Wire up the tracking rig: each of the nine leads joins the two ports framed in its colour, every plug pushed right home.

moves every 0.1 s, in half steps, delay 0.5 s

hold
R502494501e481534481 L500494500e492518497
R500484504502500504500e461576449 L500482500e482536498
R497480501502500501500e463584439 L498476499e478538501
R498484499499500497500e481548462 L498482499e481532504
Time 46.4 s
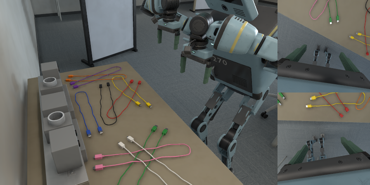C532 R541604531499600500438499578110e519567603 L559609452499600500438500578110e626572419

L500494500e483528504
R500498500 Le493518500
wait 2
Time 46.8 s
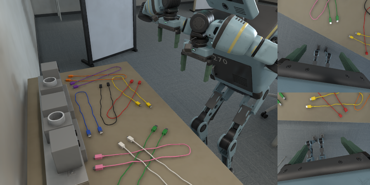C532 R541602532498600500438498578110e515575598 L559607452499600500438500578110e624576419

hold
R502500501 B501499500
B506496497
B515492493
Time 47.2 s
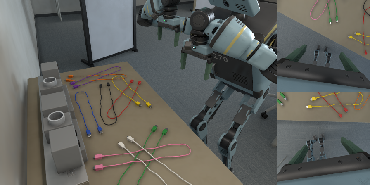C532 R541600531499600500438499578110e512581594 L559605452499600500438500578110e621582419

B525486488
B533480484
B541475481
B547472478
B552469476
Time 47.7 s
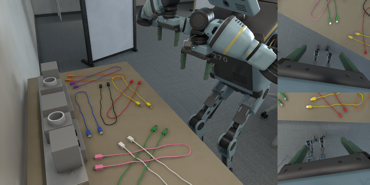C532 R540600531498600500438499578110e511581594 L558605452499600500438500578110e620582419

B555466474
B557465473
B557465472
B556466473
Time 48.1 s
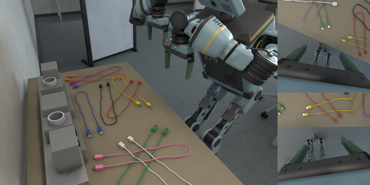C532 R524600534499600500442499581110e498581598 L538605454499600500442500581110e599582419

B553468475
B549470477
B543474479
B536478482
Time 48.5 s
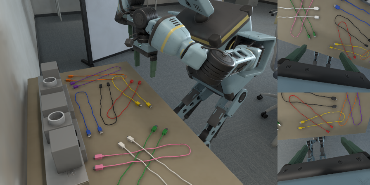C532 R496600541499600500448499585110e475581606 L503605460499600500448500585110e562582420

B528483486
B520488491
B511494495
hold
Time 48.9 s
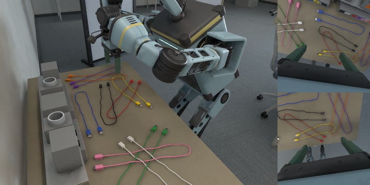C532 R468600550499600500455499589110e453581617 L470605468500600500455500589110e525582424

hold
hold
hold
hold
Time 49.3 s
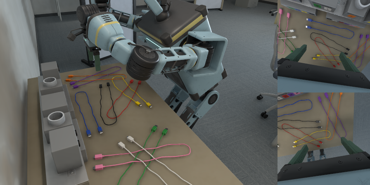C532 R454600556499600500459499591110e442581623 L451605474500600500459500591110e505582428

hold
hold
hold
hold
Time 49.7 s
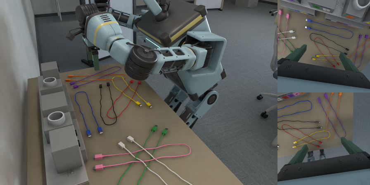C532 R454600556499600500459499591110e441581624 L451605475499600500459500591110e504582428

L500500504503498499500
L501500510507498500500
L503500514511498502500e505500492
L504500517513496501500e507496488
L503498521518494502500e507496488
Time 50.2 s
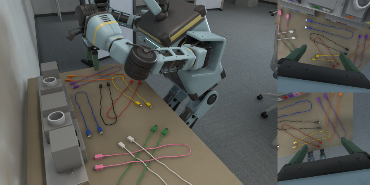C532 R453600556499600500459499591110e441581624 L451605475499600500459500591110e504582428

L504498528521492501500e509498486
L506494532524490499500e510496488
Re502496501 L506490535529488499500e515496484
L509488539533486497500e518496483
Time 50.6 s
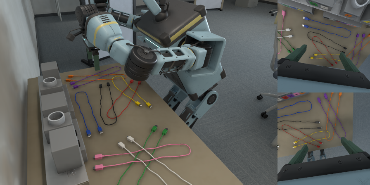C532 R453600556499600500459499591110e441581624 L451605477499600506458494590110e504582427

L511484542535484496500e519496481
L512474545539482494500e519496481
L511468547541480491500e523498479
L512460548545478488500e523500479
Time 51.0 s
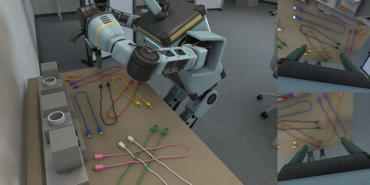C532 R453600556499600500459499591110e441580624 L452604483498598522452480585110e506581425

L512452545549474486500e527500477
L509444541551472483500e527500477
L508434536553470476500e528496478
L504426531556468474500e532498475
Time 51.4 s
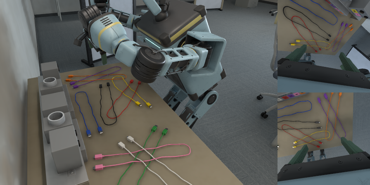C532 R453600556499600500459499591110e441580624 L455600492497588547441460570110e510580421

L498424522557466470500e532504475
L491414511559464466500e534498476
L485414498561464463500e537500476
L479414484563462459500e535502477
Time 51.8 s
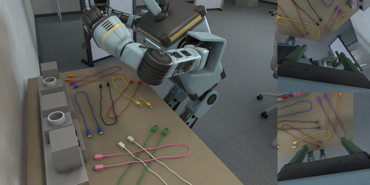C532 R453600556499600500459499591110e441580624 L457588502493566575424448539110e515580416

L471420470564462455500e538504477
L465422454566462452500e540500478
L458432438567462450500e539502480
L454444424568460448500e542506479
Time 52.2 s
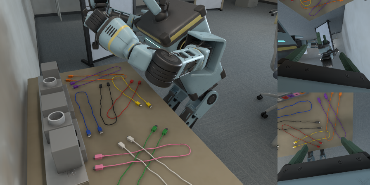C532 R453600556499600500459499591110e441580624 L456574506485536592409458502110e522579411

L452462411566460447500e543506480
L453478402567460446500
L455496391570458442500
L462514384570458442500
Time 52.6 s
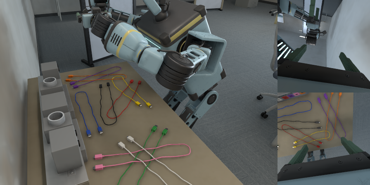C532 R453600556499600500459499591110e441580624 L449554498460495591408505460110e530579406

L470534379570458442500
L480554378570458442500e543508487
L493568380568458444500e541516488
L504584384570458445500e541508491
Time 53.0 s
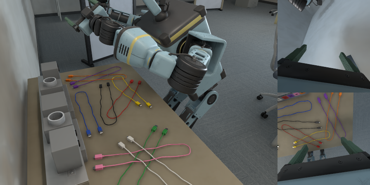C532 R453600556499600500459499591110e441580624 L439547478429477567436562454110e539580402

L519592391569456447500
L533600403566456447500
L547604414564456448500
L560604427562456450500
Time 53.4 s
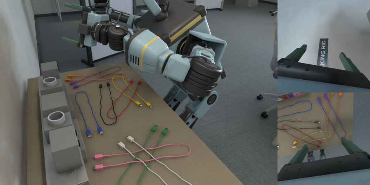C532 R453600556499600500459499591110e441580624 L434553455407485534477595479110e549580399

L569604439559456452500e542502498
L576596454555458454500
L582588464551458456500
L584580475545460458500
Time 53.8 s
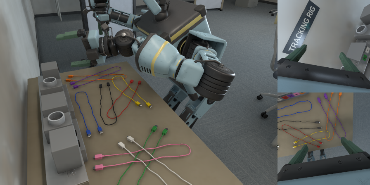C532 R453600556499600500459499591110e441580624 L439576429402520500518591536110e559582397

L585574485540464459500
L582564493535468463500
L579554498531470465500
L574544502527472468500e524498503
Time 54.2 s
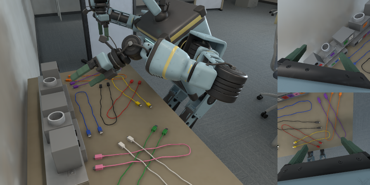C532 R453600556499600500459499591110e441580624 L455598417418556487526557578110e568584396

L567536507523476472500
L560530507520480475500
L551524506517484477500
L543516506512486481500
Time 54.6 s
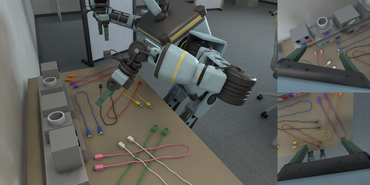C532 R453600556499600500459499591110e441580624 L471612414438578487516528594110e575587396

L533512507510490485500
L523508505506492490500
L512506503504496493500
hold
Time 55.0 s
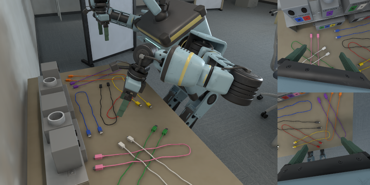C532 R453600556499600500459499591110e441580624 L487621415461592494500506600110e580587396

L500500500500500500500
L500500500
hold
hold
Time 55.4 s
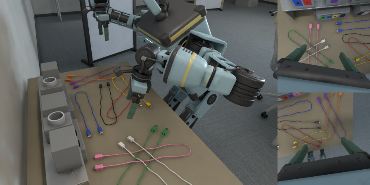C532 R453600556499600500459499591110e441580624 L494623417470595497493501600110e582588396

hold
R504500498499502497500
R508502495496502495500
R513502491494504491500
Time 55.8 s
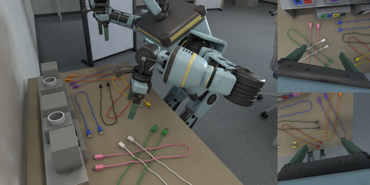C532 R453600556499600500459499591110e441580624 L494623417470595498493500600110e582588396

R518502490493506489500
R524502489491506485500e504502509
R528500485487508483500e507498516
R532498483487512480500e506500513
R537496478485514474500e506502513
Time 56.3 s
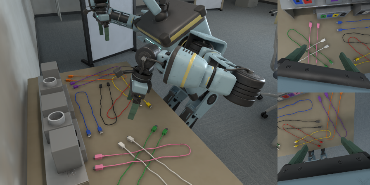C532 R454600555501600499460502592110e441580624 L494623417470595498493500600110e582588396

R541492476484514469500e507504516
R544484476484518466500e509502520
R547480475483520463500e508506517
R547472470483524459500e507510519
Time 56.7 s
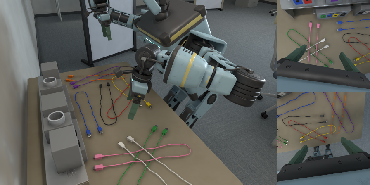C532 R460600553513599490466513593110e442581626 L494623417470595498493500600110e582588396

R546464468484526454500e509506523
R542456467484528450500e512506526
R537446467484530447500e513506525
R531436465484534443500e515506528
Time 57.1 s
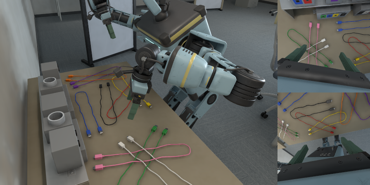C532 R469598547533591477483530594110e443581629 L494624417470596498493500600110e582588396

R521428466487536438500e515506526
R509422468488536433500e517508530
R492418467489538431500e516508527
R476414471492540426500e517508525
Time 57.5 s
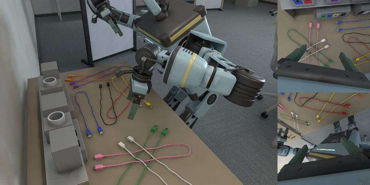C532 R479590540555572457515542590110e445583634 L494623417470596498493500600110e582588396

R459412474492542422500e519508526
R440418479493542420500e520512529
R422426484495542419500e521508527
R407438491494542416500e522508526
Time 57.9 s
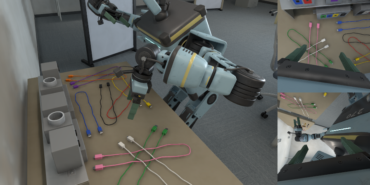C532 R483574533566537435556533576110e449584639 L494624417470596498493500600110e582588397

R393450501495542414500e526506530
R380468510496542412500
R372484519494542411500
R369506528495542410500
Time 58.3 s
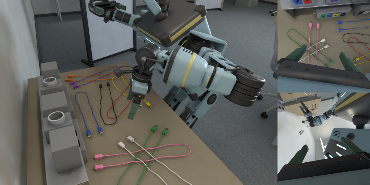C532 R473555528552497415585493552110e452585645 L494623417470595498493500600110e582588396

R370526538497542411500
R377542545496540412500
R386558546493540410500
R397574544494538409500
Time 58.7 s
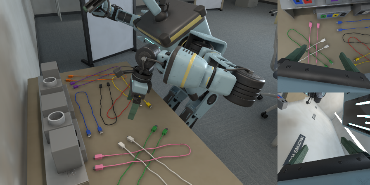C532 R452546528518474405578446530110e457587651 L494623417470595498493500600110e582588396

R412584542494534409500
R428592542493534413500
R446600544496536417500
R463602548497536418500
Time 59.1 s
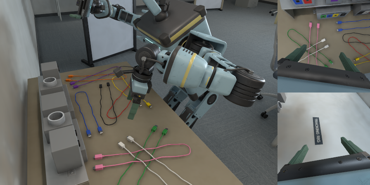C532 R421552537465477409526404514110e463588656 L494623417470595498493500600110e582588396

R479602548498536421500
R492600550501536427500
R505596548502534433500e504494500
R518588547504532437500
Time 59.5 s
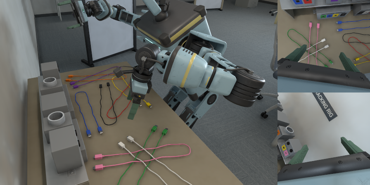C532 R405568545439502421472406519110e464589658 L494623417470595498493500600110e582588396

R528580546507532440500
R533574545507530443500
R537562542508528450500
R539552539509524456500
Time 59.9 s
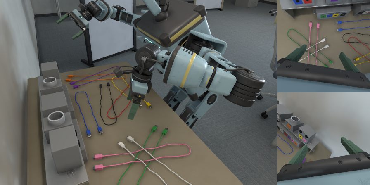C532 R400593557433545441428440536110e465590658 L494623417470595498493500600110e582588396

R540544534510522461500
R538536533511520464500e503494499
R536530530510516469500e502492501
R532522525507514474500
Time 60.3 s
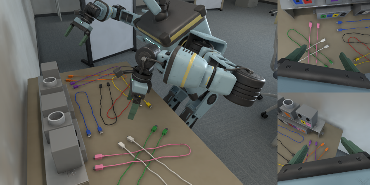C532 R406610567447573457420473553110e465589658 L494623417470595498493500600110e582588396

R529518521507512478500
R523514517506510483500
R518510513506508487500
R511506509505504492500
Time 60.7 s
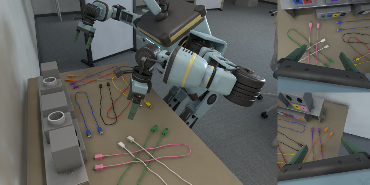C532 R414619574464589471424491565110e465589659 L494623417470595498493500600110e582588396

R507502504503502495500
hold
hold
L487514487501498503460
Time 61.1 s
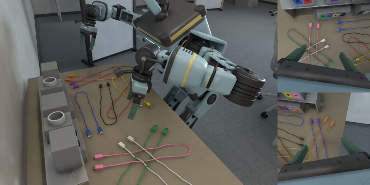C532 R420623579476594478429499571110e466589659 L494623417470595498493500600110e582588397

L473532471500498504460
L453556454500496507460
L438572440499494509460
L431582433499494509460
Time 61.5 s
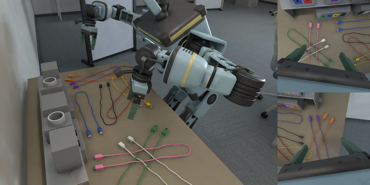C532 R422623580479596480431500572110e465588659 L494623417470595498493500600110e582588397

L430582430498494511465
L434580432498494511500e460512496
L438574437498494511500e459512498
L449562449498496511500e461514499
